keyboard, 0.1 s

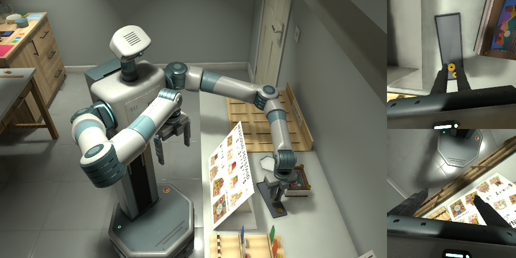R -98 891 861, 0 100 0, 71 0 71, 128. L 341 1173 831, 0 100 0, 96 0 27, 20. Base. Camera 1227, -2 67 75, 100 3 0

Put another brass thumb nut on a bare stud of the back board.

L> d1 r3 w1 q2 x3
